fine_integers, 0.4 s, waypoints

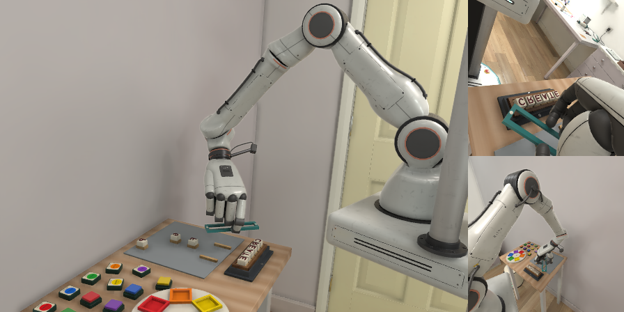R 454 226 859, 1 0 -100, -86 50 0, 17, tips 25 40 154, 25 94 156, 9 62 96, -14 59 85, -30 57 77. Base. Camera -256 968 1326, 67 -70 -24, -71 -70 6
45434,22595,85880,-15603,27180,7,1658,2452,4006,15412,2459,9351,15628,872,6236,9593,-1409,5888,8542,-3033,5697,7731,0,0,0

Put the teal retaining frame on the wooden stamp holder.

39549,23985,85895,-21032,23378,80,178,2493,4329,15309,2509,9033,15522,874,6290,9574,-1412,5888,8482,-3008,5662,7654,-3,14,0
